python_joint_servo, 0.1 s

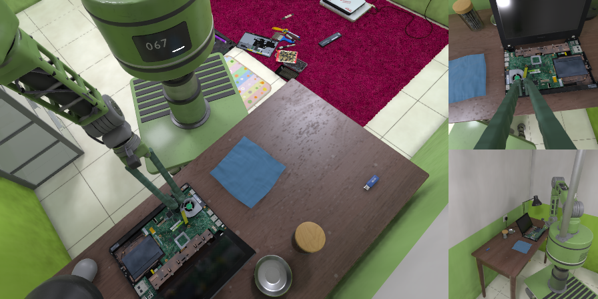R joints 30 71 120 -41 -38 -15, 538 -117 48, 46 21 -87, 42 -91 0, 2. Torso joints 186. Camera 807 23 803, -44 6 -89, 30 95 -9
arm.servo_j([0.515, 1.240, 2.100, -0.721, -0.658, -0.268])
arm.gripper.move(0.002)
torso.move(0.186)

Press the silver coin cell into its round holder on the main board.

arm.servo_j([0.511, 1.241, 2.099, -0.715, -0.657, -0.269])
arm.gripper.move(0.000)
